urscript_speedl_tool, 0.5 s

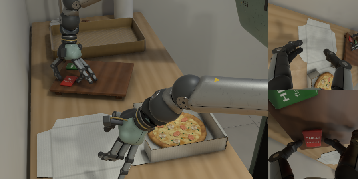R -266 746 1179, -7 95 -30, 96 -1 -26, 59, tips 0 -39 136, 23 102 129, 0 38 138, -23 102 129. L -74 650 713, -61 74 30, -8 -43 90, 59, tips 0 40 145, 23 -38 146, 0 -37 146, -23 -103 129. Base. Camera 791, -1 56 83, 100 1 0

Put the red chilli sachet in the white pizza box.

speedl(in_tool([0.000, 0.000, 0.001, 0.00, 0.00, 0.00]), a=5) # right
rq_move(156) # right
set_thumb([0.000, 0.015, -0.017]) # right
set_index([0.000, 0.000, 0.000]) # right
set_middle([0.000, -0.013, -0.016]) # right
set_ring([0.000, 0.000, 0.000]) # right
speedl(in_tool([0.000, 0.000, 0.001, 0.00, 0.00, 0.00]), a=5) # left
rq_move(134) # left
set_thumb([0.000, 0.000, 0.000]) # left
set_index([0.000, 0.000, 0.000]) # left
set_middle([0.000, 0.000, 0.000]) # left
set_ring([0.000, 0.000, 0.000]) # left
set_base([0.000, 0.000, 0.000])
